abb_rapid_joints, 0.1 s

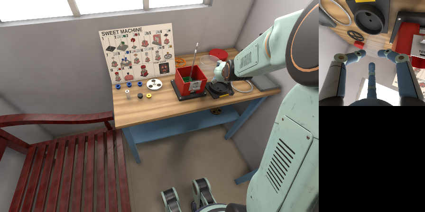R joints 26 10 117 -6 -7 -73, 525 -265 157, 66 -36 -66, 54 84 7, 34, tips 0 -25 147, 21 12 146, -22 12 147. Torso joints 117. Base. Camera 63 189 619, 59 -17 -79, -28 -96 0
MoveAbsJ [25.6,10.5,116.9,-5.5,-6.9,-72.5], vmax, fine, tool0;
g_MoveTo 33.8;
Set_thumb [0.0,-25.1,146.8];
Set_index [21.3,12.4,146.2];
Set_middle [-21.5,12.5,146.5];
Set_torso [117.1];
Set_base [0.0,0.0,0.0];

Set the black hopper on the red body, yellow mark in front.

MoveAbsJ [26.5,13.1,111.9,-5.0,1.2,-66.7], vmax, fine, tool0;
g_MoveTo 33.6;
Set_thumb [0.0,-25.0,146.3];
Set_index [21.9,12.6,146.7];
Set_middle [-21.7,12.6,146.4];
Set_base [0.2,0.0,0.0];
